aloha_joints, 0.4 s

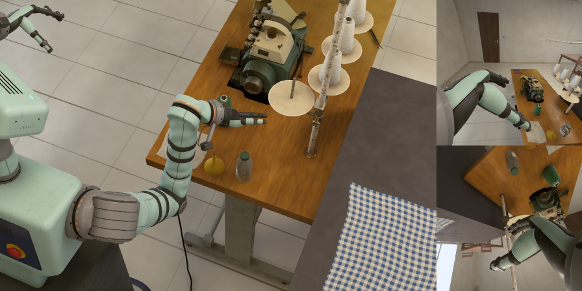R joints 43 8 18 131 96 130 8, 466 -432 355, 29 -96 3, 62 17 -77, 70, tips 13 -2 105, 18 80 105, 3 80 105. L joints 113 70 -39 131 -127 105 -87, 373 56 559, 25 -70 -67, -96 -29 -5, 81, tips 13 10 103, 18 -89 104, 3 -89 105. Torso joints 224. Camera -363 -681 1530, 51 23 -83, 39 -92 -1
[1.973, 1.228, -0.687, 2.282, -2.220, 1.827, -1.514, 1.00, 0.013, 0.010, 0.103, 0.018, -0.089, 0.104, 0.003, -0.089, 0.105, 0.751, 0.132, 0.319, 2.282, 1.667, 2.269, 0.141, 0.87, 0.013, -0.002, 0.105, 0.018, 0.080, 0.105, 0.003, 0.080, 0.105, 0.224]

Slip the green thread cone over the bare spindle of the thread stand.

[1.974, 1.226, -0.688, 2.280, -2.221, 1.828, -1.514, 1.00, 0.013, 0.010, 0.103, 0.018, -0.089, 0.104, 0.003, -0.089, 0.105, 0.555, 0.206, 0.079, 2.205, 1.864, 2.129, -0.259, 0.87, 0.013, -0.002, 0.105, 0.018, 0.080, 0.105, 0.003, 0.081, 0.105, 0.224]
